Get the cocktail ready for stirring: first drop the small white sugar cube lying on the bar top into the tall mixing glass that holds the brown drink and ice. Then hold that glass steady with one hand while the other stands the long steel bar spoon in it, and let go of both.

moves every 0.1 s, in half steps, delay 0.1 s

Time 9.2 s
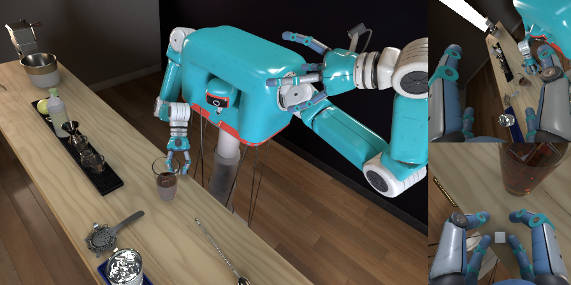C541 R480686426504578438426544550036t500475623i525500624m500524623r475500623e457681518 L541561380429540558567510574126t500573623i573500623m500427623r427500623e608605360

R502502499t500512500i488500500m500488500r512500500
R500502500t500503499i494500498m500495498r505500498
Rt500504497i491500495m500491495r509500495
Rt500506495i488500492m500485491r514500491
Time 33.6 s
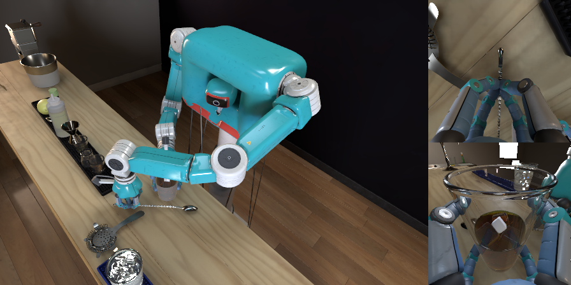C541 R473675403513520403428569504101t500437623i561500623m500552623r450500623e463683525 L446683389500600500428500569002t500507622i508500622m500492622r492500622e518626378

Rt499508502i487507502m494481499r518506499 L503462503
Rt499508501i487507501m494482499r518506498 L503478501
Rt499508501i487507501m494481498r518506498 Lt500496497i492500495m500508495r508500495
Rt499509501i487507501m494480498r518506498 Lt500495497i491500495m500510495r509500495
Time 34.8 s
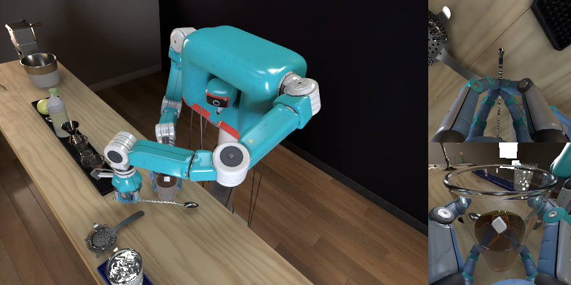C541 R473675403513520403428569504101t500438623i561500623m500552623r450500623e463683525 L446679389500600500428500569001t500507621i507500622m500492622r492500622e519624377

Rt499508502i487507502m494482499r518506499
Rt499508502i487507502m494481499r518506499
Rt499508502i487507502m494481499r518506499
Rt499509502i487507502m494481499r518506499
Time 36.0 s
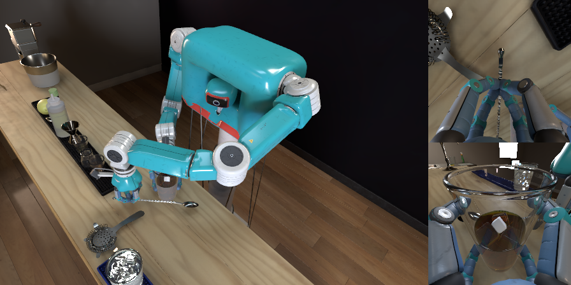C541 R473675403513520403428570504102t500437624i560500623m500552623r449500623e463683525 L446676389499600500428499569001t500507621i507500622m500492622r492500622e519623376

Rt499509501i487507501m494481498r518506498 L503438491503504516500
Rt499509501i487507502m494481499r518506498 L506422492505506522500
Rt499508501i487507501m494482499r518506498 L506410494506508525500
Rt499508502i487507502m494482499r518506499 L508406497507508527500e541482465
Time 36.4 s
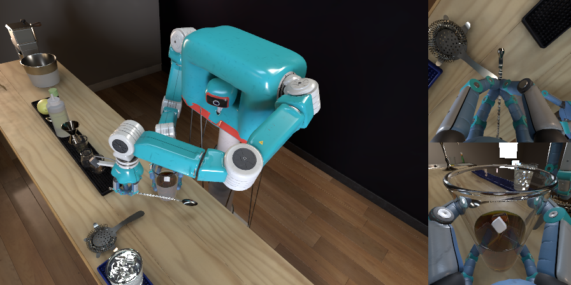C541 R473675403513520403428569504101t500438623i560500623m500552623r450500623e463683525 L446660386483599504432486572001t500507621i507500622m500492622r492500622e526618369

Rt499508502i487507502m494482499r518506499 L509406501507508529500e541488470
Rt499508502i487507502m494482499r518506499 L510406505506506530500e541486472
Rt499509501i487507501m494481499r518506498 L511404507506506530500e536484475
Rt499509501i487507501m494481499r518506498 L512406511507508529500
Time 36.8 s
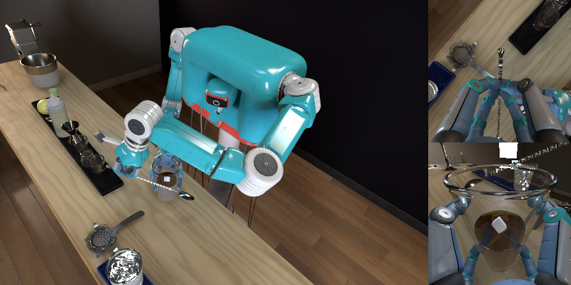C541 R473675403513520403428569504101t500437624i561500623m500552623r450500623e463683525 L448640387462592510441467574001t500507622i507500622m500492622r492500622e535615362

Rt499509501i487507501m494482499r518506498 L513408513508510531500
Rt499508502i487507502m494482499r518506499 L515412514506508532500
Rt499508502i487507502m494482499r518506499 L518418517506508532500
Rt499508501i487507502m494482499r518506498 L520424521508508531500
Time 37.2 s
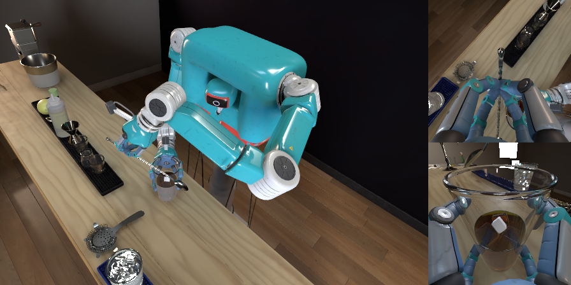C541 R473675403513520403428569504101t500437624i561500623m500552623r450500623e463683525 L451621390442580518456451575001t500507622i507500622m500492622r492500622e542613358

Rt499509501i487507502m494482499r518506498 L520428521508508531500
Rt499509501i487507502m494482499r518506498 L521434520506508532500t500494496i489499493m500511493r511499493
Rt499508501i487507501m494482499r518506498 L524440522506510532500t500497498i494499497m500506497r506499497
Rt499508501i487507501m494482499r518506498 L526446521506510532500
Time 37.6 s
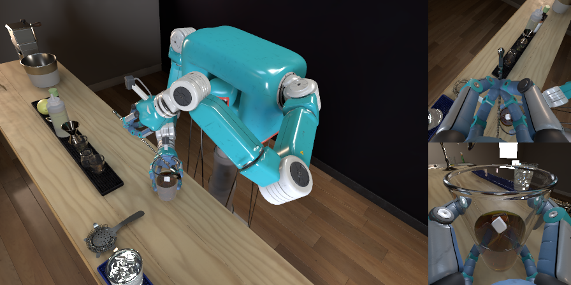C541 R473675403513520403428569504101t500438623i561500623m500552623r450500623e463683525 L455606394426562526474438574002t500507621i508500622m500492622r492500622e549615356

Rt499508501i487507501m494482499r518506498 L528452520508508531500e530530496
Rt499508502i487507502m494482499r518506499 L530458520508508531500t500495498i492499496m500508496r508499496e528542501
Rt499508502i487507502m494482499r518506499 L532466521506508532500t500495497i491499495m500509495r509499495e530544503
Rt499508502i487507502m494482499r518506499 L534474520506508532500t500494497i490499494m500510494r510499494
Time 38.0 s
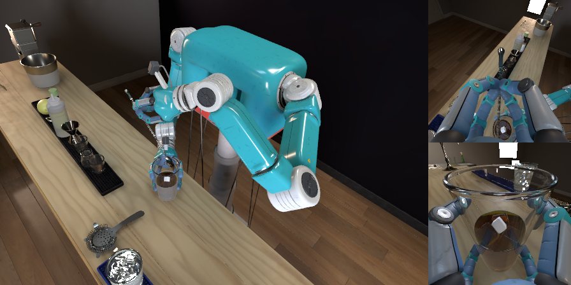C541 R473675403513520403428569504101t500437623i560500623m500552623r450500623e463683525 L461597399416541534495430571002t500507622i508500622m500492622r492500622e556622356

Rt499508502i487507502m494482499r518506499 L537480515506508532500t500493496i488499493m500512493r512499493
Rt499509501i487507502m494482499r518506498 L538486513508510531500t500492495i487499492m500513492r513499492
Rt499509501i487507502m494482499r518506498 L540494512508510531500m500514491r514500491
Rt499509501i487507501m494481499r518506498 L540500508506508530500
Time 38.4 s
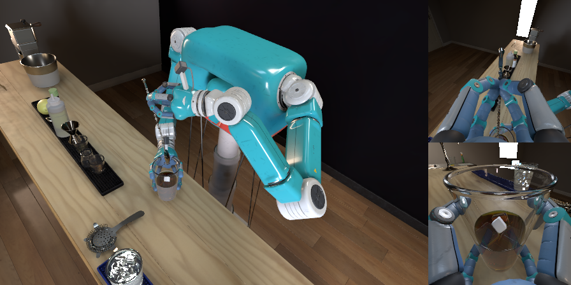C541 R473675403513520403428569504101t500438623i561500623m500552623r450500623e463683525 L469594401411518542516427567002t500507621i507500622m500492622r492500622e565635358

Rt499508501i487507501m494482499r518506498 L539506504505506528500
Rt499508501i487507501m494482499r518506498 L531514505505506522500
Rt499508502i487507502m494482499r518506499 L521522506505504515500
Rt499508502i487507502m494482499r518506499 L512532504503502509500
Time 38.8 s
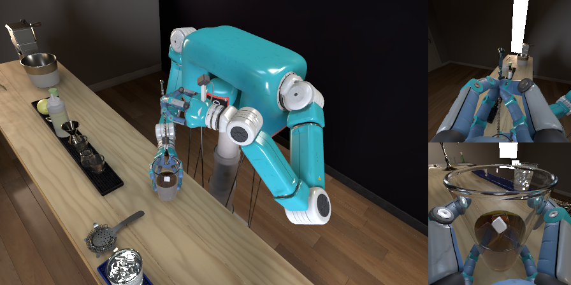C541 R473675403513520403428569504101t500438623i560500623m500552623r450500623e463683525 L476597402411501545531429563001t500507621i507500622m500492622r492500622e573647364

Rt499508502i487507502m494482499r518506499 L509542501
Rt499508501i487507502m494482499r518506498 L508546499
Rt499508501i487507502m494481499r518506498 L506542498
Rt499508501i487507502m494482499r518506498 L504534499
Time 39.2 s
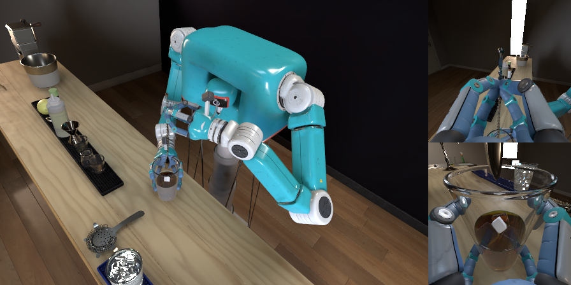C541 R473675403513520403428569504101t500437623i561500623m500552623r450500623e463683525 L477606402411500546533429563001t500507621i507500622m500492622r492500622e579654370

Rt499508501i487507501m494482499r518506498 L503526501
Rt499508501i487507501m494482499r518506498 L501514502
Rt499508501i487507501m494482499r518506498
Rt499508502i487507502m494482499r518506499
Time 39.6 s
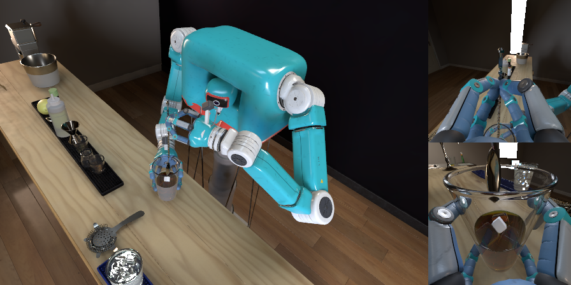C541 R473675403513520403428569504101t500438623i560500623m500552623r450500623e463683525 L477610402411500546533429563001t500507621i507500622m500492622r492500622e581657372

Rt499508502i487507502m494482499r518506499
Rt499508502i487507502m494482499r518506499
Rt499508501i487507502m494482499r518506498 L503500501
Rt499508501i487507502m494482499r518506498 L505502503499502498500
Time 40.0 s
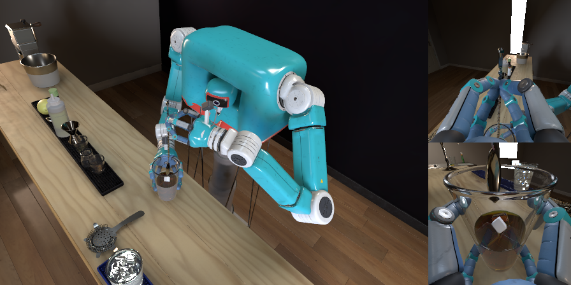C541 R473675403513520403428569504101t500437624i561500623m500552623r450500623e463683525 L477610402411500546532429563001t500507621i507500622m500492622r492500622e581657372

Rt499508501i487507501m494481499r518506498 L504502507
Rt499508501i487507501m494482499r518506498 L499502511
Rt499508501i487507501m494482499r518506498 L494502513
Rt499508502i487507502m494482499r518506499 L489502510
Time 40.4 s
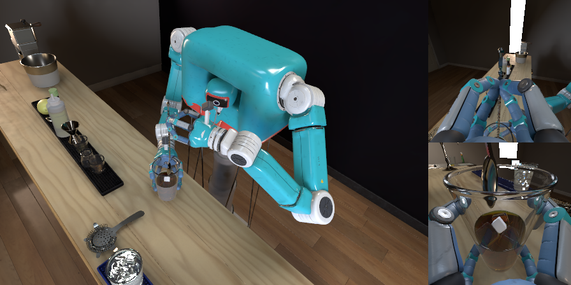C541 R473675403513520403428569504101t500438623i560500623m500552623r450500623e463683525 L477611403411501546532429562001t500507621i507500622m500492622r492500622e581657372

Rt499508502i487507502m494482499r518506499 L488500502
Rt499508502i487507502m494482499r518506499 L489500493
Rt499508501i487507502m494482499r518506498 L494502487
Rt499508501i487507502m494482499r518506498 L499502485
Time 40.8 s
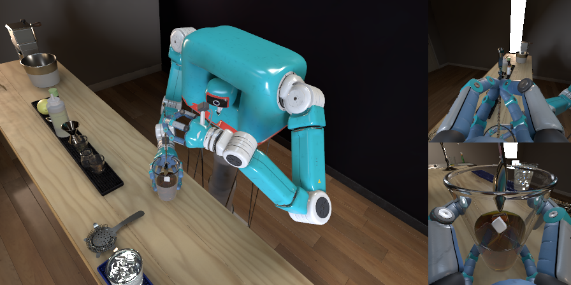C541 R473675403513520403428569504101t500437624i561500623m500552623r450500623e463683525 L475612402412501547532429562001t500507621i507500622m500492622r492500622e579657372

Rt499508501i487507501m494482499r518506498 L506502487
Rt499508501i487507501m494482499r518506498 L511500490
Rt499508501i487507501m494482499r518506498 L516502497
Rt499508502i487507502m494482499r518506499 L518502503
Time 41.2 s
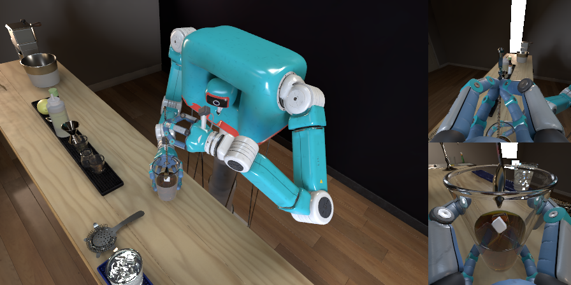C541 R473675403513520403428569504101t500438623i560500623m500552623r450500623e463683525 L477613400412501547532429562001t500507621i507500622m500492622r492500622e582657372

Rt499508502i487507502m494482499r518506499 L515502508
Rt499508502i487507502m494482499r518506499 L511502513
Rt499508501i487507502m494482499r518506498 L504502518
Rt499508501i487507502m494482499r518506498 L497502518
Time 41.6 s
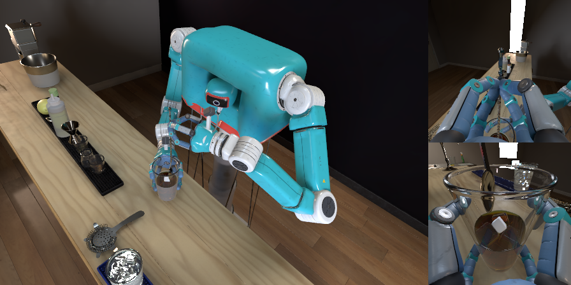C541 R473675403513520403428569504101t500437624i561500623m500552623r450500623e463683525 L479614402411501547532429562001t500507621i507500622m500492622r492500622e584658373

Rt499508501i487507502m494482499r518506498 L492502513
Rt499508501i487507501m494482499r518506498 L489500510
Rt499508501i486507501m494482499r518506498 L486500502
Rt499508501i487507501m494482499r518506498 L487502498i486500491
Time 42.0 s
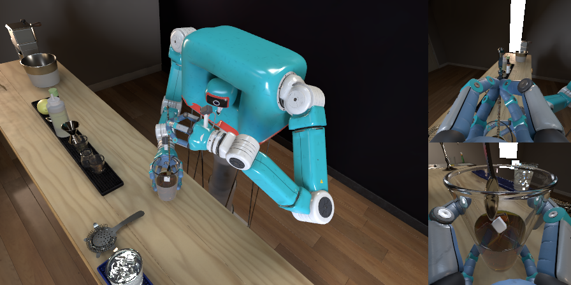C541 R473675403513520403428569504101t500438623i560500623m500552623r450500623e463683525 L476615404412501547532429562001t500507621i507500622m500492622r492500622e581659374

Rt499508502i487507502m494482499r518506499 L489504491
Rt499508502i487507502m494482499r518506499 L494502487
Rt499508502i487507502m494482499r518506499 L499500485
Rt499508501i487507502m494482499r518506498 L506500485
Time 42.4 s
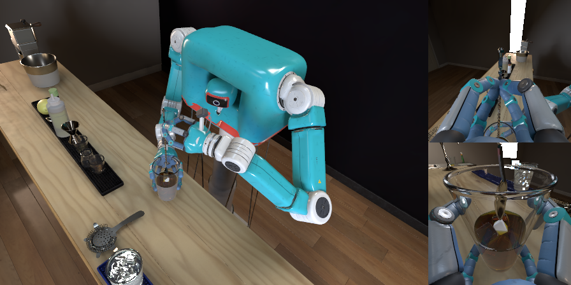C541 R473675403513520403428569504101t500437624i561500623m500552623r450500623e463683525 L475616401412501547532429562001t500507621i507500622m500492622r492500622e581659373

Rt499508501i487507502m494482499r518506498 L512502492
Rt499508501i487507501m494482499r518506498 L516504497
Rt499508501i487507501m494482499r518506498 L518502503
Rt499508501i487507501m494482499r518506498 L515500508
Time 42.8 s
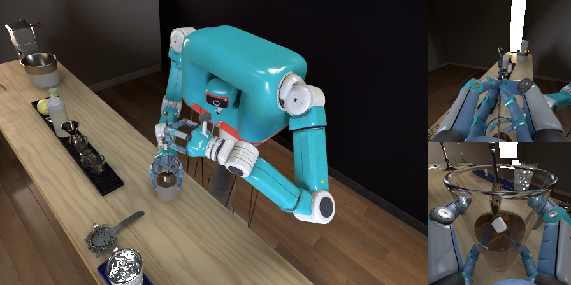C541 R473675403513520403428569504101t500438623i560500623m500552623r450500623e463683525 L478617400412501547532429562001t500507621i507500622m500492622r492500622e584659374

Rt499508502i487507502m494482499r518506499 L504498511497500497500
Rt499508502i487507502m494482499r518506499 L487496513495500491500
Rt499508501i487507502m494482499r518506498 L474498517493500485500
Rt499508501i487507502m494482499r518506498 L466500519489500480500
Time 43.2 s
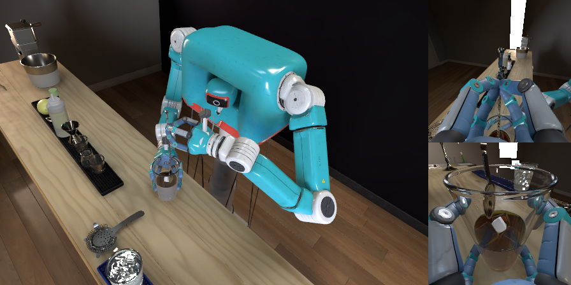C541 R473675403513520403428569504101t500437624i561500623m500552623r450500623e463683525 L475617403412508546528429565001t500507621i507500622m500492622r492500622e581656371

Rt499508501i487507501m494482499r518506498 L465502520489500480500
Rt499508501i487507501m494482499r518506498 L466504518490500482500
Rt499508501i487507501m494482499r518506498 L471504516492500484500
Rt499508502i487507502m494482499r518506499 L481504513494500487500
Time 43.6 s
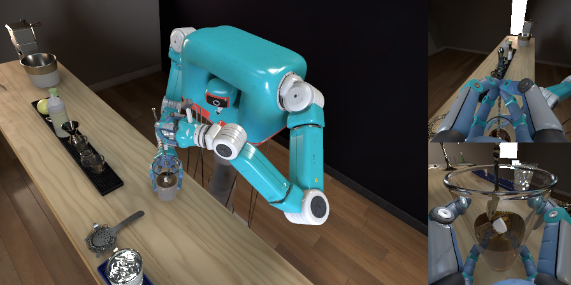C541 R473675403513520403428569504101t500438623i560500623m500552623r450500623e463683525 L468619406414523545518431570001t500507621i507500622m500492622r492500622e571649366

Rt499508502i487507502m494482499r518506499 L490502508496500493500
Rt499508502i487507502m494482499r518506499
Rt499508501i487507502m494482499r518506498
Rt499508501i487507502m494482499r518506498
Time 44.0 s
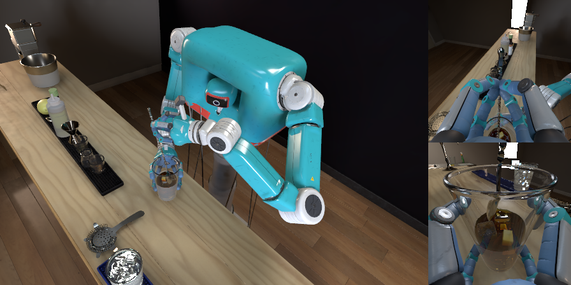C541 R473675403513520403428569504101t500437624i561500623m500552623r450500623e463683525 L467620407415527545516432571001t500507621i507500622m500492622r492500622e569648365

Rt499508501i487507502m494482499r518506498
Rt499508501i487507501m494482499r518506498
Rt499508501i486507501m494482499r518506498
Rt499508501i486507501m494482499r518506498
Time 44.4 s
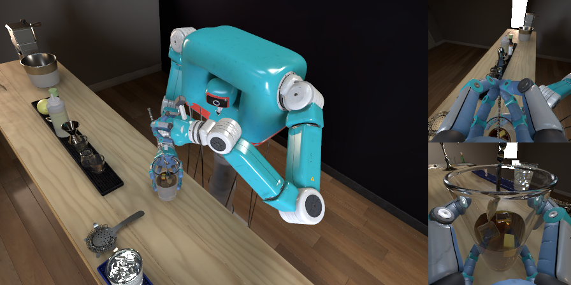C541 R473675403513520403428569504101t500438623i560500623m500552623r450500623e463683525 L467620407415527545516432571001t500507621i507500622m500492622r492500622e569648365

Rt499508502i487507502m494482499r518506499
Rt499508502i487507502m494482499r518506499
Rt499508502i487507502m494482499r518506499
Rt499508501i487507502m494482499r518506498
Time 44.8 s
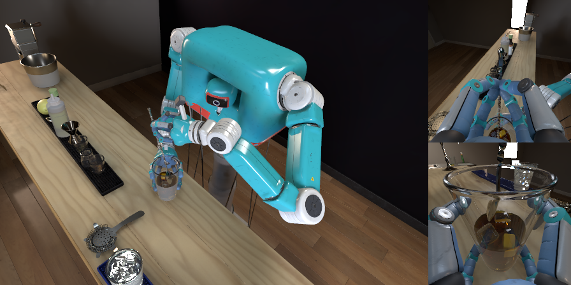C541 R473675403513520403428569504101t500437624i561500623m500552623r450500623e463683525 L467620407415527545516432571001t500507621i507500622m500492622r492500622e569648365

Rt499508501i487507502m494482499r518506498
Rt499508501i487507501m494482499r518506498
Rt499508501i487507501m494482499r518506498
Rt499508501i487507501m494482499r518506498
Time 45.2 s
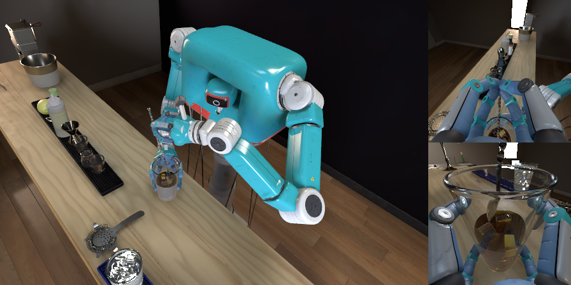C541 R473675403513520403428569504101t500438623i560500623m500552623r450500623e463683525 L467620407415527545516432571001t500507621i507500622m500492622r492500622e569648365

Rt499508501i487507502m494482499r518506498 Lm500513492r513500492
Rt499508501i487507502m494482499r518506498
Rt499508502i487507502m494482499r518506499
Rt499508502i486507502m494482499r518506499
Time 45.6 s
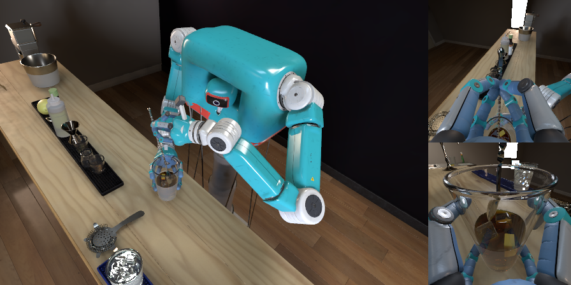C541 R473675403513520403428569504101t500438623i561500623m500552623r450500623e463683525 L467620407415527545516432571001t500507621i507500622m500492622r492500622e569648365

Rt499508502i486507502m494482499r518506499
Rt499508501i487507501m494482499r518506498
Rt499508501i487507501m494482499r518506498
Rt499508501i487507501m494482499r518506498
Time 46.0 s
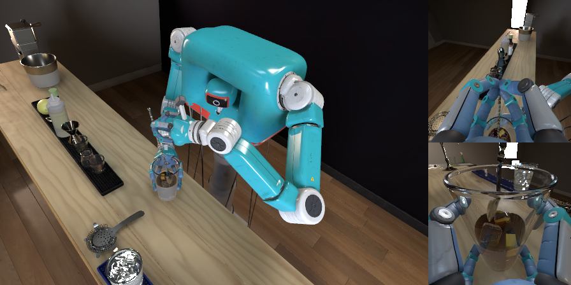C541 R473675403513520403428569504101t500438623i560500623m500552623r450500623e463683525 L467620407415527545516432571001t500507621i507500622m500492622r492500622e569648365

Rt499508501i487507502m494482499r518506498
Rt499508501i487507502m494482499r518506498
Rt499508501i487507502m494482499r518506498
Rt499508502i487507502m494482499r518506499
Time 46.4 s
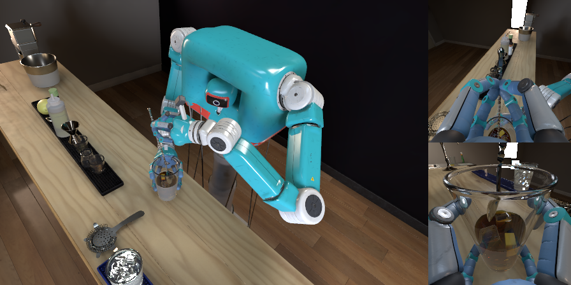C541 R473675403513520403428569504101t500438623i561500623m500552623r450500623e463683525 L467620407415527545516432571001t500507621i507500622m500492622r492500622e569648365

Rt499508502i486507502m494482499r518506499
Rt499508502i486507502m494482499r518506499
Rt499508501i487507501m494482499r518506498
Rt499508501i487507501m494482499r518506498
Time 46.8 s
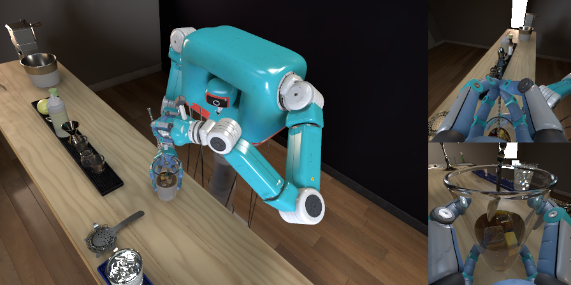C541 R473675403513520403428569504101t500437624i560500623m500552623r450500623e463683525 L467620407415527545516432571001t500507621i507500622m500492622r492500622e569648365

Rt499508501i487507501m494482499r518506498
Rt499508501i487507502m494482499r518506498
Rt499508501i487507502m494482499r518506498
Rt499508501i487507502m494482499r518506498
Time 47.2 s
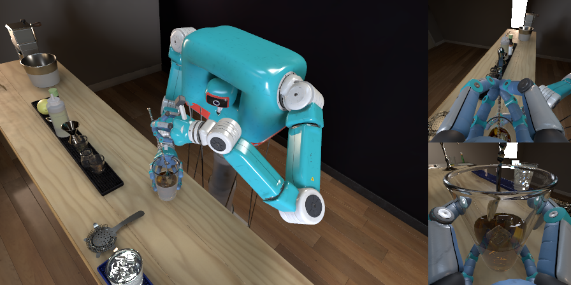C541 R473675403513520403428569504101t500438623i561500623m500552623r450500623e463683525 L467620407415527545516432571001t500507621i507500622m500492622r492500622e569648365

Rt499508502i486507502m494482499r518506499
Rt499508502i486507502m494482499r518506499
Rt499508501i487507501m494482499r518506498
Rt499508501i487507501m494482499r518506498
